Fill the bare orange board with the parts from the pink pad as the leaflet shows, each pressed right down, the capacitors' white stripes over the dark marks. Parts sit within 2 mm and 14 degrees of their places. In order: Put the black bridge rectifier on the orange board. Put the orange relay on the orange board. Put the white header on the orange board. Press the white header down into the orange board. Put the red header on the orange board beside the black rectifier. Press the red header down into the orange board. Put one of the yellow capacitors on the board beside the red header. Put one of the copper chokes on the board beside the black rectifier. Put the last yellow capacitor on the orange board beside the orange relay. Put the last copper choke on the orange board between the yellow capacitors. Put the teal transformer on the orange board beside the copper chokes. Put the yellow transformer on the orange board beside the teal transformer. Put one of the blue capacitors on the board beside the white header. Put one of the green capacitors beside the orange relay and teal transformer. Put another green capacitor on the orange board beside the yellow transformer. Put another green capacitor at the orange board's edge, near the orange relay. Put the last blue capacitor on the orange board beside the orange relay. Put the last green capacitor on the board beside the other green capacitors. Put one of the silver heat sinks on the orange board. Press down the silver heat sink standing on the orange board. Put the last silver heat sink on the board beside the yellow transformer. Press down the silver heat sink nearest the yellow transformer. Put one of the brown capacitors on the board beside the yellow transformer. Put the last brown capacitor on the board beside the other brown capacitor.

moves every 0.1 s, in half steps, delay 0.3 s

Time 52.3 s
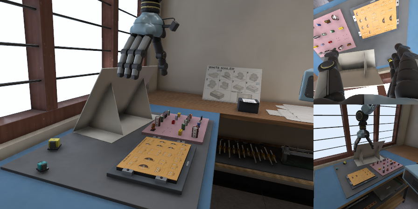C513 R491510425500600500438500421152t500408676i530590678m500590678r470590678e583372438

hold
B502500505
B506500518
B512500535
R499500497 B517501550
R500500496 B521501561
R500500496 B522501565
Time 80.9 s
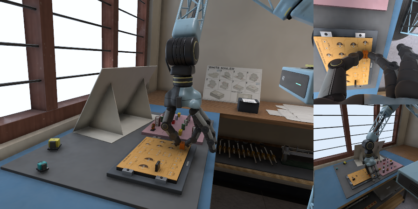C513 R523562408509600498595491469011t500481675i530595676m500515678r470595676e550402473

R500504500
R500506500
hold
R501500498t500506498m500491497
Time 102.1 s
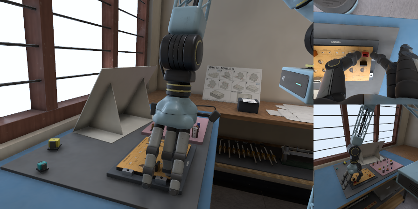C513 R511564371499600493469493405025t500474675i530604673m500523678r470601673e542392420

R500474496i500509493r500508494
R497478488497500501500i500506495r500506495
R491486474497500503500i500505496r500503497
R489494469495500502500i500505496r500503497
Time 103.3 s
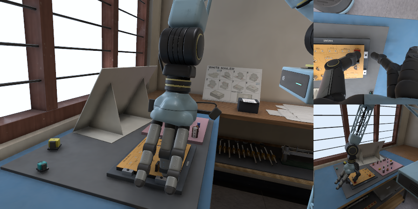C513 R509560365497599490469490405027t500475674i530621661m500525678r470618663e543391419

R500522496t500495503i500503497
Rt500494504
Rt500493504i500503497
R500512496t500493505i500503497
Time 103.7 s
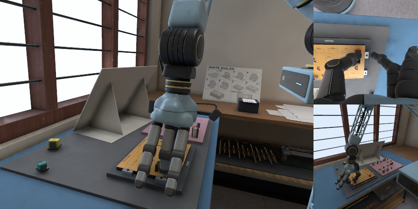C513 R509561365497600492469491405025t500476674i530619662m500525678r470619662e543391418

R500496496t500492505i500506494
R501484498t500499502m500498501
R502476501t500502499i500507494m500499500
R502468512498496499500t500505498i500505495m500498500r500505496
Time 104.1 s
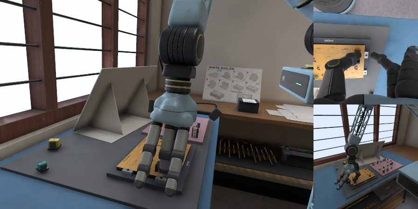C513 R509560365497600492469491405027t500474675i530617663m500525678r470619662e543391418

R504468526501490498500t500504499i500504497r500504496
R509476554504478495500i500504496m500497500r500505495e513492566
R517488586509464495500i500504496m500499500r500503497e509500585
R521496612510452491500i500503497m500499500e509506595
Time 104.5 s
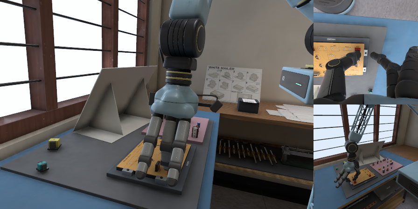C513 R509555365497600491471490405025t500475676i530620661m500523678r470620661e545388422

R524500621511446490500t500501500i500505496r500505495e510510594
R526502622510446487500i500505496m500499500r500505496e513512591
R525502624510446487500e517514588
R524502626509446484500i500503497
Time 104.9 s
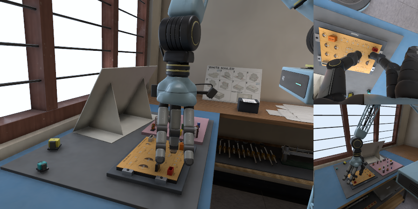C513 R513553384503600496498496400022t500476676i530619662m500522678r470619662e548387437

R525500624509446484500r500504496
R525506624508446482500
R525512624506446481500r500503497
R523524623504448480500r500504496
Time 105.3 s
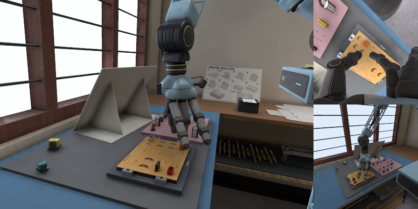C513 R518553409512599505536500407020t500477676i530624658m500521678r470622659e552389455

R524534621504450480500e505538563
R520538600503458482500e497540551
R513530571503470488500r500503497e496530533
R507518540503482493500
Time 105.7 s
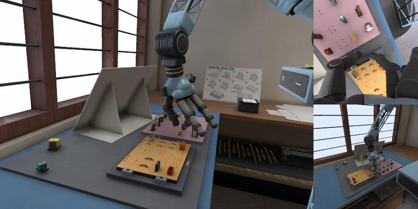C513 R523556434521597514568496426020t500477676i530624657m500521678r470622660e556393470

R504508515
R501502503
Rr500503497
hold
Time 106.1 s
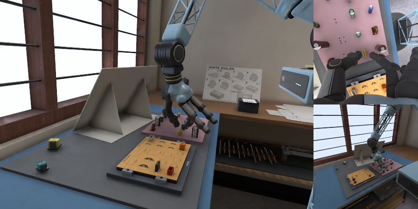C513 R526561447525595519580491441020t500477676i530624657m500521678r470621660e556400479

R500502500
R499508502r500503497
R498516504502502501500
R498522504r500503497
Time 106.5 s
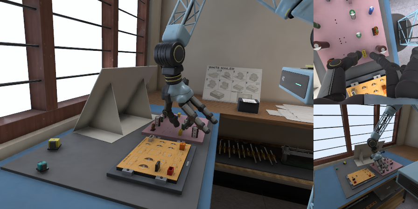C513 R526561447525595520580491441020t500477676i530624657m500521678r470620661e556400479

R499522502r500503497
R499518502r500506494
R500512500t500502500m500499500
Rt500505500m500496500
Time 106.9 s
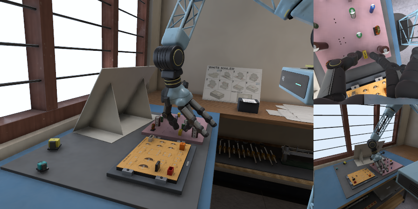C513 R525564448525595520580492440020t500477676i530624657m500521678r470618662e554402478

Rt500505500
Rt500504500m500496500
Rm500498500r500506495
Rt500505498i500497502m500493498r500504496
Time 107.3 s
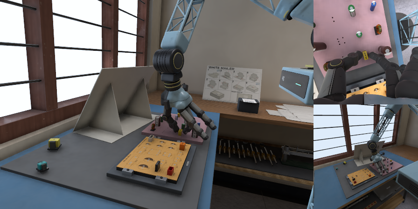C513 R525567448525595520580492440016t500480676i530624657m500519678r470619662e552404478

Rt500508497i500493506m500488496r500499500
Rt500509496i500492506m500486494r500493506
Ri500492506m500488495r500492506
R500496500t500509497i500492506m500488495r500492506
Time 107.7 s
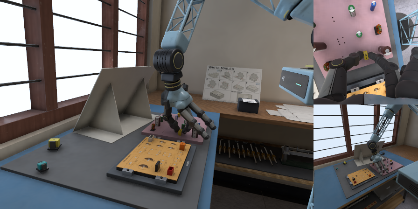C513 R525566448525595520580492440009t500483676i530622659m500516678r470622660e552403478

R500490500i500492505r500492506
R500482500i500492505r500497502
R499474497i500492505
R498460484500498500500i500492505
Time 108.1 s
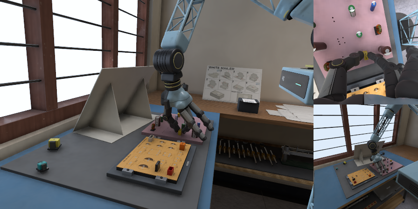C513 R525566448525595521580492440007t500483675i530613666m500514677r470609669e552403478

R494450465i500492504
R488454432500496500500i500491504r500503498e498478469
R483468403500494500500e477494457
R480486385501492498500
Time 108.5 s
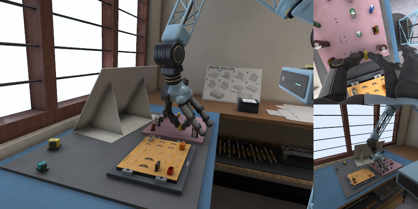C513 R525560446525595521580492441007t500484675i530603672m500514677r470605672e555399477

R478496379501492498500t500508497i500498502m500489496
R477500377498492499500
R479500378498492499500
R481506378498492499500e449530432
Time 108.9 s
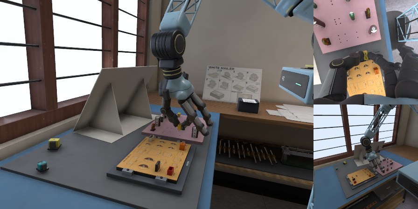C513 R522554426524594522583492444007t500484675i530596675m500514677r470605672e552397468

R479512378500492500500e445538430
R477522381500492500500
R480528389500494500500
R486528416497496501500
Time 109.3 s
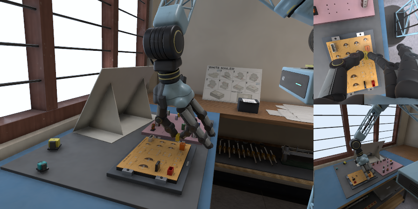C513 R518554405524594523585491448007t500484675i530595676m500514677r470605672e541402454

R491518446499496502500m500490496
R497508477
hold
R500500500497500501500
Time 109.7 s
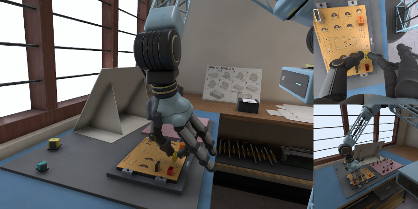C513 R514560381523594524588491452007t500484675i530595677m500514677r470605672e531410439

hold
hold
R499502502499506502500
R497504503497510501500
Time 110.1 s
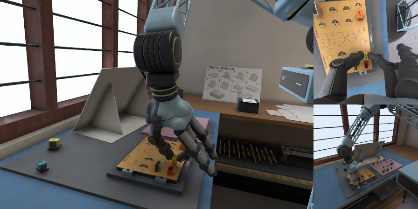C513 R513561379522594524588492453007t500484675i530595677m500514677r470605672e529412437

R498504504
R499506502
R500508500
R500508500
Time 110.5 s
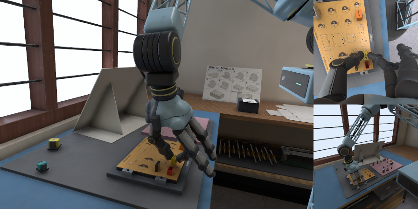C513 R513561380522595522586492450007t500484675i530595677m500514677r470605672e530411438

hold
hold
hold
R500504500
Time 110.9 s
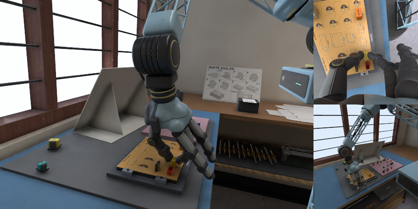C513 R513563380522595522586491449007t500484675i530595677m500515677r470605672e529413438

R500508500
hold
R500498500t500506498m500492498r500502499
Rt500502499m500497499r500501500
Rt500499500m500500499
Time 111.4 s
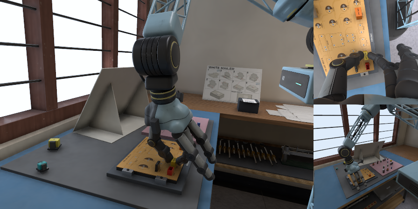C513 R513563380522595522586491449007t500484675i530595677m500515677r470606672e529413438

Rm500500499
Rt500499500m500501500
Rt500499500
Rt500497500m500503500
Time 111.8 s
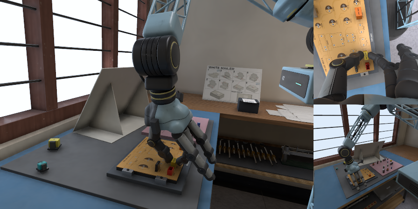C513 R513563380522595522586491449009t500483676i530595677m500516677r470606672e529413438

Rt500496500m500504500
Rt500496500i500504498m500503500r500503498
Ri500516491r500508494
R500498500i500520488r500514490
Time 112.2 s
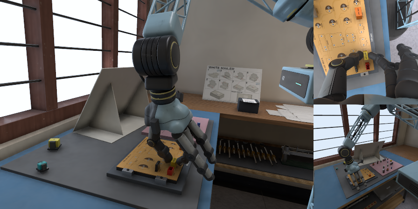C513 R513563380522595522586491449012t500481676i530595677m500517677r470605672e529413438

R500490500i500519487r500511492
R501480503i500515489m500500501r500509493
R508466517499500502500i500510492r500505496e520474524
R515456537497500501500i500507495r500505496
